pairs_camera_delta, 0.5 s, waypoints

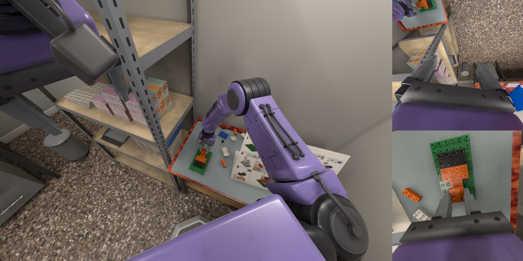R 51 121 806, -11 79 60, -91 -32 25, 30. L -168 -38 205, -22 45 87, -69 56 -46, 94. Base. Camera 756, 0 -63 -78

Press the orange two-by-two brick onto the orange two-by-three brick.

R: position x=+0 y=+10 z=+12 rotation rx=+0.1 ry=+0.0 rz=+0.0 grip=-30 | L: position x=+0 y=+0 z=+0 | base forward=+0 left=+0 turn_left=+0.0
